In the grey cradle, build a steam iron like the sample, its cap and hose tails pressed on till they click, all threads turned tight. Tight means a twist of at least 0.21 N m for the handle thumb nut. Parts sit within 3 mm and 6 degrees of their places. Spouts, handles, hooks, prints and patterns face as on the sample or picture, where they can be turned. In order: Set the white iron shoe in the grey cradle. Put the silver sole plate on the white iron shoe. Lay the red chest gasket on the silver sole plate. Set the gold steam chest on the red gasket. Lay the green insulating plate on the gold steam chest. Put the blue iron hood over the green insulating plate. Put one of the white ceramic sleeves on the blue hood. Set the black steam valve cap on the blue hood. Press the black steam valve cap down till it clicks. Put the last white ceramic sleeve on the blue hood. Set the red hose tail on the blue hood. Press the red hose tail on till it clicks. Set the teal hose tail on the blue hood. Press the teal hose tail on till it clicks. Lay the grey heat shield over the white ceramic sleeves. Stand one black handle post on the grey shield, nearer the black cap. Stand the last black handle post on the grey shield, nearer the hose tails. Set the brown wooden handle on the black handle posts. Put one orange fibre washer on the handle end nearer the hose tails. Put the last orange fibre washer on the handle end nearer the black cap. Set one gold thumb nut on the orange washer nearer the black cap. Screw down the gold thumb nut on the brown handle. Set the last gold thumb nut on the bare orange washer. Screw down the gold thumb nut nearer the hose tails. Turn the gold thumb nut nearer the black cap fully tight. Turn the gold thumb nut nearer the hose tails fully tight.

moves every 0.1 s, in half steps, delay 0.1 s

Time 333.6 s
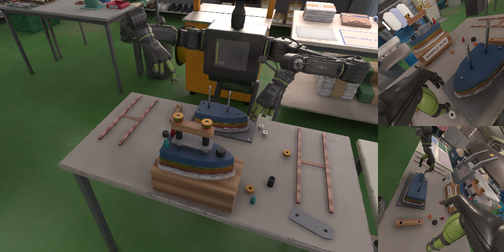C540 R473612460503600500572497431096t515488623i524604625m506606625r490540566l479539560e429598538 L565643438487598513565499576044t515483625i524424626m506424625r490460566l478461560e661611469

L521514488510532508500t500496499i500504499m500504499r500499499l501499499
R499498503500500500500 L521514488510532508500t499500500i500501500m500501500l500499500
L521514488510532508500t500498500i500499500
L521514488508532507500
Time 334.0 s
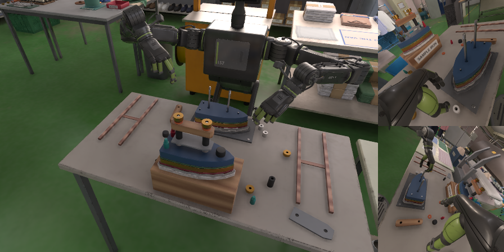C540 R473610459503600502572499431096t515488623i524604625m506606625r490540566l479539560e431597535 L569647435484596523581499558039t515481624i524427625m506427625r490459566l479461559e664614471

L519514489510532506500r500500501
L517512490510528506500
L514508492507524505500
L510504497505516504500
